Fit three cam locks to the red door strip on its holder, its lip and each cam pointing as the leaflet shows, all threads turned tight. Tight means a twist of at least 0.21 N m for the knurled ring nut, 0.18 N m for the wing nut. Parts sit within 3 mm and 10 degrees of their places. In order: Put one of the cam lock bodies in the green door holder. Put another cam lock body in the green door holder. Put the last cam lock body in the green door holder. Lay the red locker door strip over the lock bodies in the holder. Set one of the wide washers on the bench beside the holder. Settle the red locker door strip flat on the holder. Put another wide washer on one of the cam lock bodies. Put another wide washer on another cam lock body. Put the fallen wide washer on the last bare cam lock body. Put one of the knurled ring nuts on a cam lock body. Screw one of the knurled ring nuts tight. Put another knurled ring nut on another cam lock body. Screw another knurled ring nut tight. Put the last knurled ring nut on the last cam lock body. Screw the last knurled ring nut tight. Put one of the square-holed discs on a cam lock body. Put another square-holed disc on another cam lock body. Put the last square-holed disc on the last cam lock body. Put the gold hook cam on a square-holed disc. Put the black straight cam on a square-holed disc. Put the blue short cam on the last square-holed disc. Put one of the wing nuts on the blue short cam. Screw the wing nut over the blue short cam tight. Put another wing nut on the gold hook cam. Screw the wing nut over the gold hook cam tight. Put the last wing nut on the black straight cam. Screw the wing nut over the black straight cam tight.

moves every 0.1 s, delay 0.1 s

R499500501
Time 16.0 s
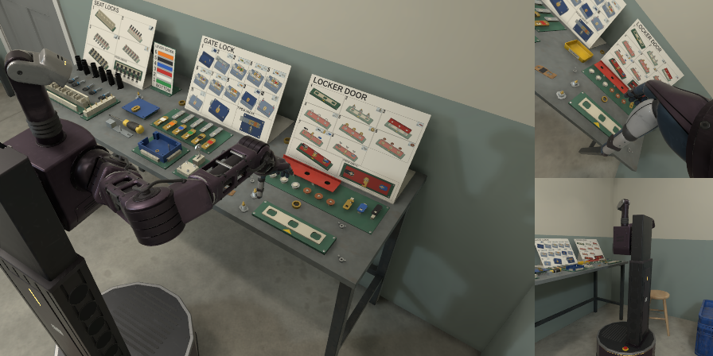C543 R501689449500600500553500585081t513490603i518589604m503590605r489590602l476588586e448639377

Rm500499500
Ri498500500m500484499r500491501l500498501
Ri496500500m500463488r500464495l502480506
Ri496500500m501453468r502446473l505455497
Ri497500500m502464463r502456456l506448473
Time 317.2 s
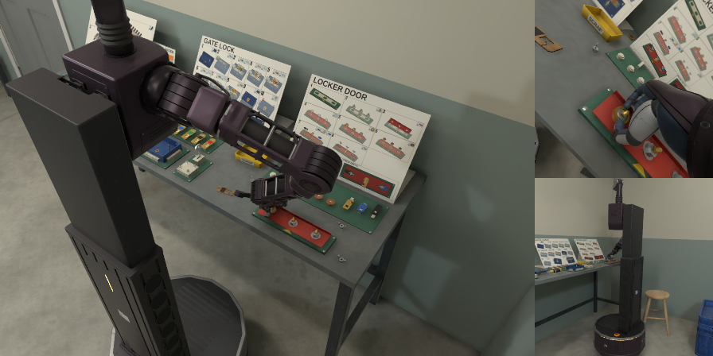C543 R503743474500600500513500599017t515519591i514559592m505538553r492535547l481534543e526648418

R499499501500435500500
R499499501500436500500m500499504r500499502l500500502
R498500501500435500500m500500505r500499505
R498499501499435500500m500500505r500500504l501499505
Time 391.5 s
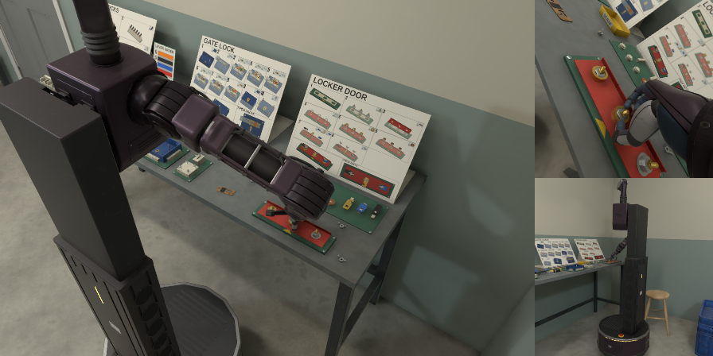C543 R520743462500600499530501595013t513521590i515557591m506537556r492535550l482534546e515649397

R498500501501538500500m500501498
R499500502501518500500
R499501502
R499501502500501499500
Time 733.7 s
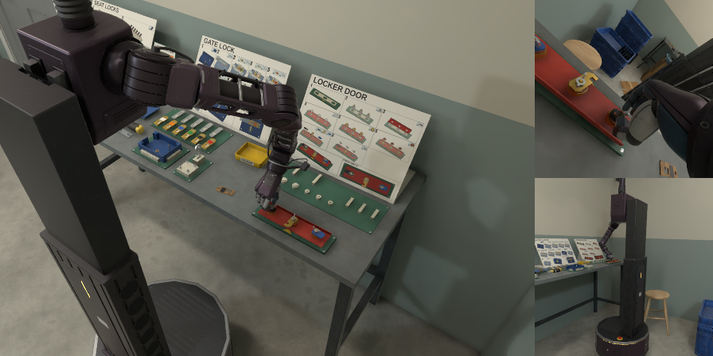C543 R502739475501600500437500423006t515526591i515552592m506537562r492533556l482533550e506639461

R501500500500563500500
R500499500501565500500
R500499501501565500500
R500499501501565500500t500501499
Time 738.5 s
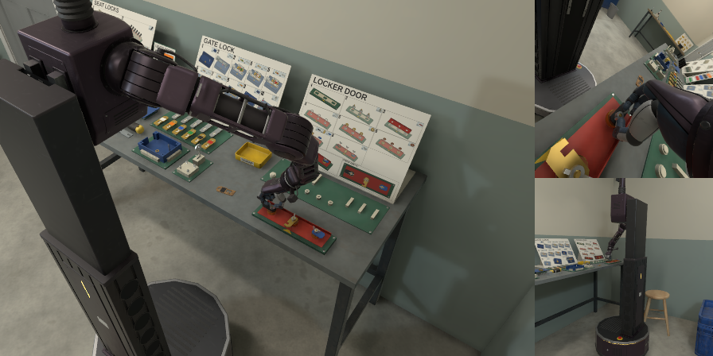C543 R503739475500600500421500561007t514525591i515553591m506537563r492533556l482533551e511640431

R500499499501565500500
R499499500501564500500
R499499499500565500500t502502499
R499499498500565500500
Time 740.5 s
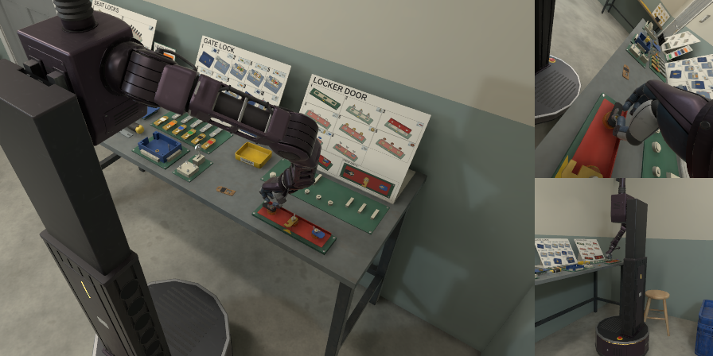C543 R503736475500600501414500550005t515526590i515552592m506537563r492533556l482533551e512636433

R498499500498435500500
R498499500498435499500
R498500500499435499500
R498501500499435500500
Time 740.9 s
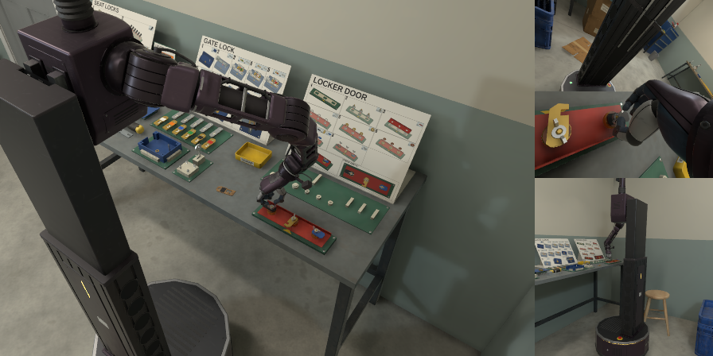C543 R502736475500600500406500465006t515526590i515552592m506537563r492533556l482533551e510638451

R499503500499438500500
R499505500499456499500
R499507500500478499500
R498506500
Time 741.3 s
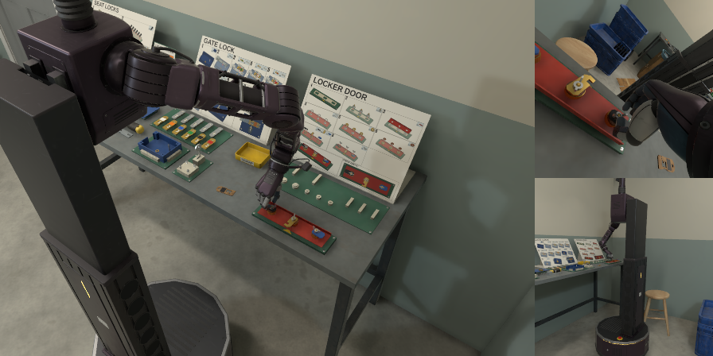C543 R502738475500600500444500417006t515526590i515552592m506537563r492533556l482533551e506639461

R498503500500499500500
hold
hold
R499499501500525500500
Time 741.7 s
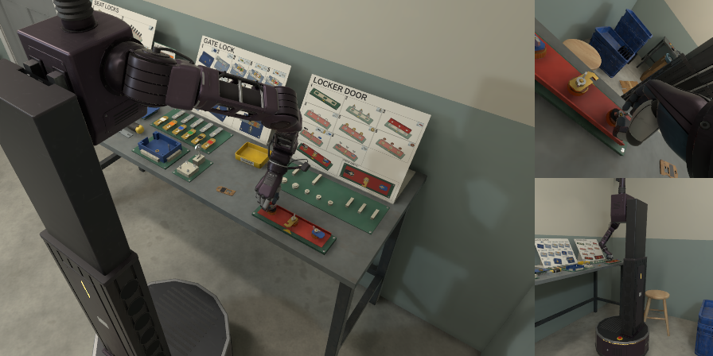C543 R502739475500600500442500418006t515526590i515552592m506537563r492533556l482533551e505640462

R499500501500549500500
R501500500500562500500
R501500500500565500500
R501499501501565500500
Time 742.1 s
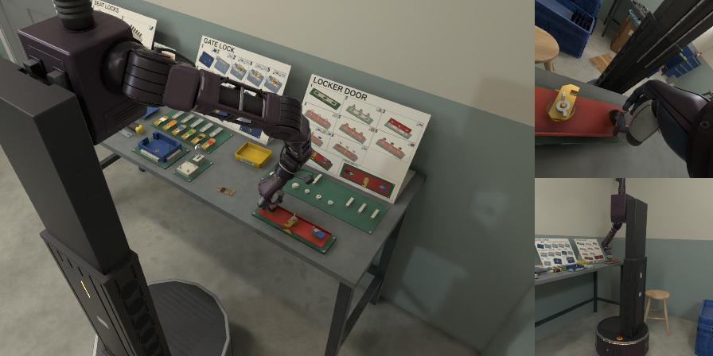C543 R502739475500600499403500477006t514526590i515553592m506537563r492533556l482533551e508641450

R500499501501565500500
R500499501501564500500
R500499500500565500500t501501500
R500499500500565500500
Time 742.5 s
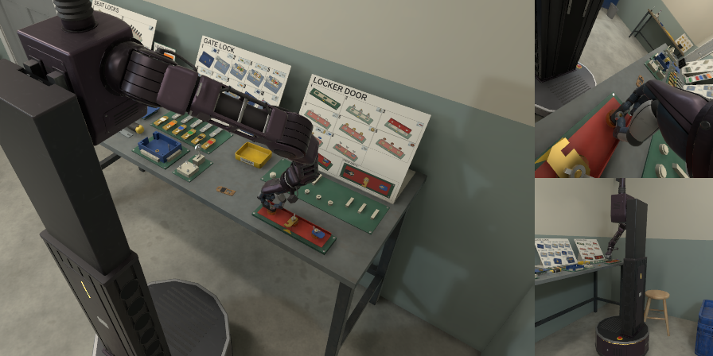C543 R503739475500600499421500561006t514525591i515552592m506537563r492533556l482533551e511639431

R500499500501565500500
R499499500501565500500
R499499499501565500500
R499499498500564500500t502503499
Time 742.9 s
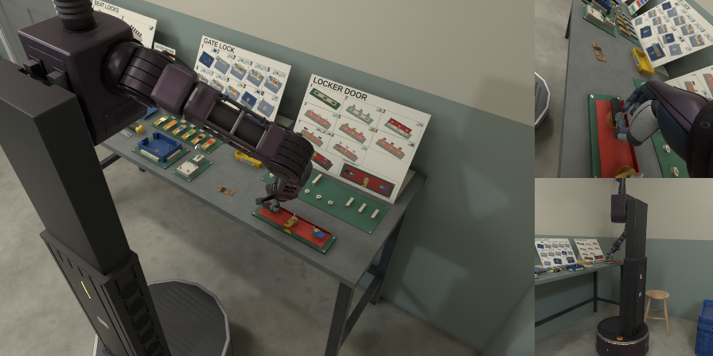C543 R503739475499600500497500600007t513525591i515552592m506537563r492533556l482533551e506641414

R499499498500564500500t503503499e470527470
R499499499500565499500
R498499500501561499500t503502499
R498499500500541499500
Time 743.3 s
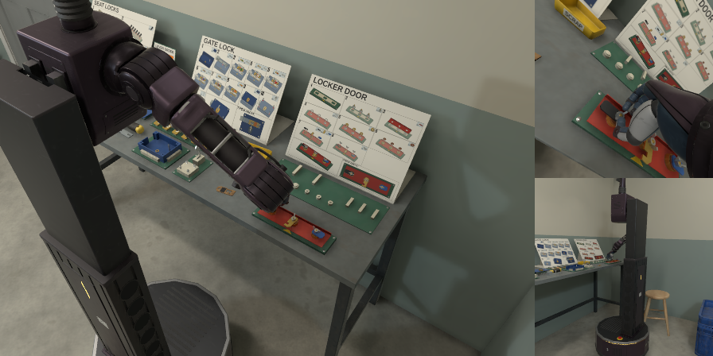C543 R504739474499600500574501567006t514526591i515553592m506537563r492533556l482533551e495653406

R498499501500514499500
R499499503500480499500
R499499503500455500500e521476499
R499498503500441500500
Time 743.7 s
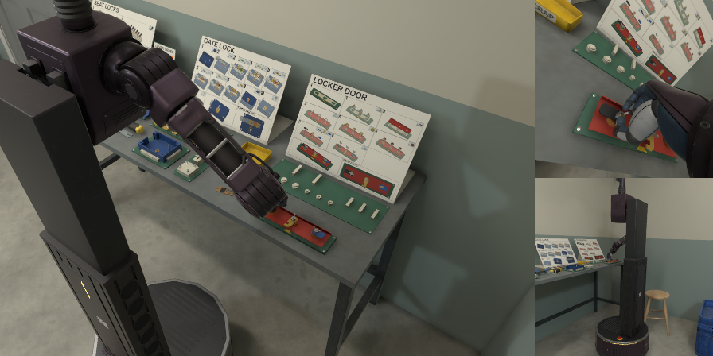C543 R503739474500600500564500577005t515527590i515552592m506537563r492533556l482533551e496651406

R499496502500437500500
R498495502500438501500t499499500
R499494502501440501500
R501493502501439500500e524476546
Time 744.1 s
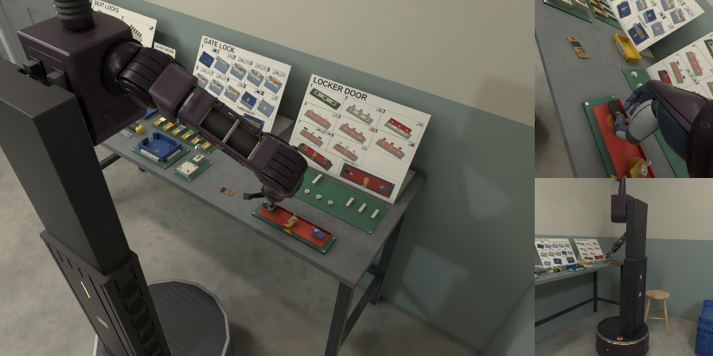C543 R503738475500600501485499599005t516527590i515552592m506537563r492533556l482533551e508639416

R500494500500437500500t499499501
R499497499498435500500
R498499499498435500500
R498499500498435499500
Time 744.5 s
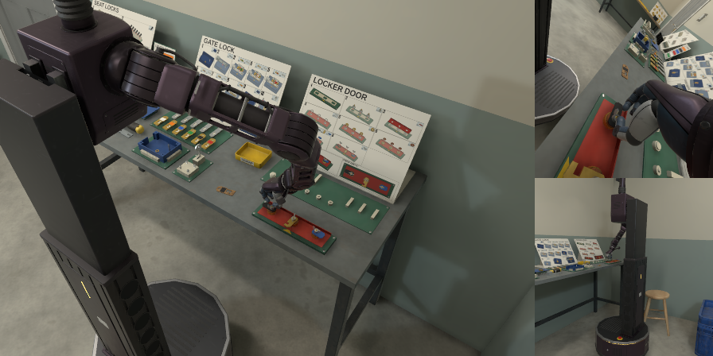C543 R503736475500600501415499552006t515526591i515552592m506537563r492533556l482533551e512636434

R498499500499435499500
R498499501499435500500
R498500500499435500500
R498501500499435499500
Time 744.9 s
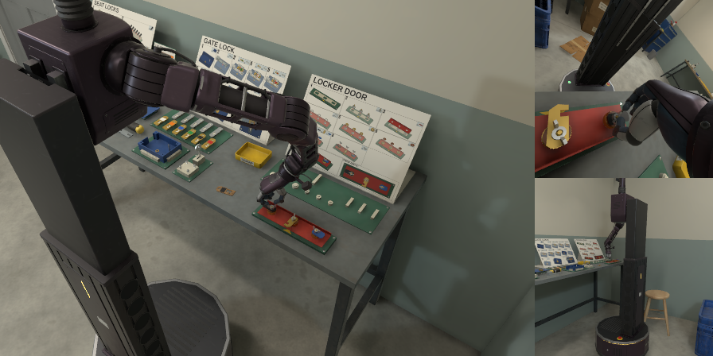C543 R502736475499600500406500466006t515526591i515552592m506537563r492533556l482533551e509638452

R499503500499438499500
R499505500499455499500
R499507500500477500500
R498506500500493500500
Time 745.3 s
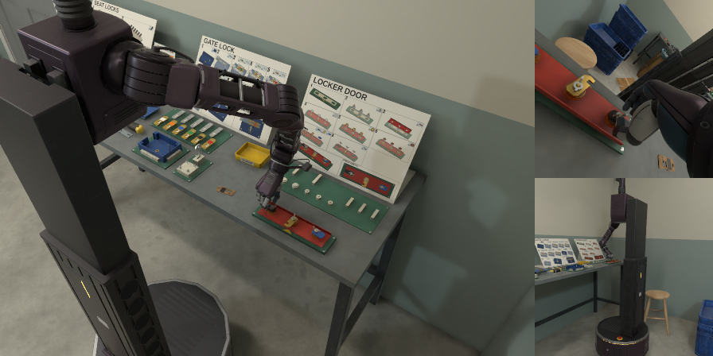C543 R502738475500600500443500418006t515526591i515552592m506537563r492533556l482533551e506639462

hold
hold
hold
hold
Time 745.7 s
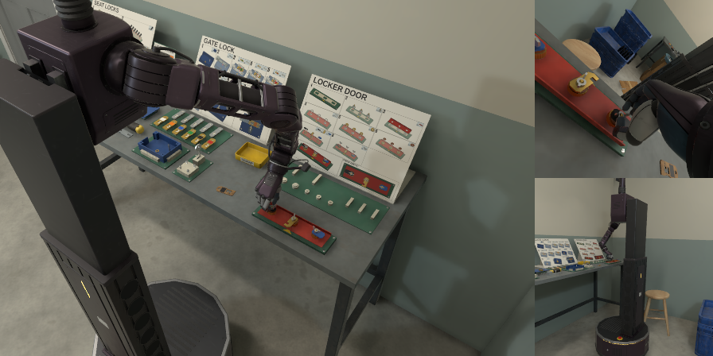C543 R502739474500600500444500417006t515526591i515552592m506537563r492533556l482533551e505639462

hold
R499500501500524500500
R499500501500549500500
R501500501500563500500
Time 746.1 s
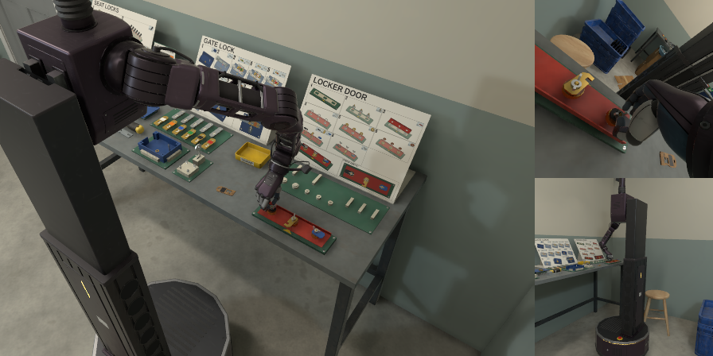C543 R502739475500600499422500438006t515526591i515552592m506537563r492533556l482533551e506641458

R501499500500565500500
R500499501500565499500
R500499501500565500500i500500499
R501499501501565500500
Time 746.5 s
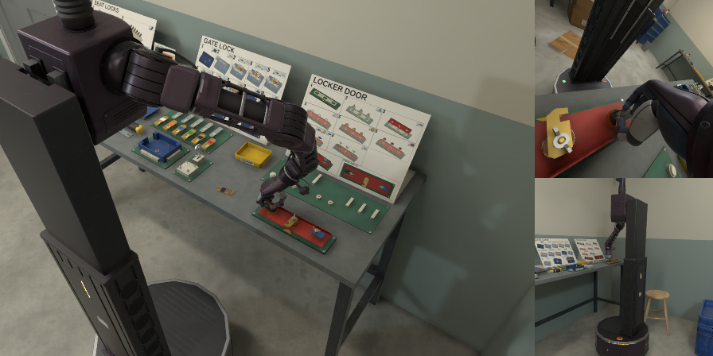C543 R503739475500600499405500532007t514525591i515553591m506537563r492533556l482533551e510640441

R501499500501565500500t501501499
R501499500501565500500
R500499500501565500500i499500501
R499499500501564500500i500500501
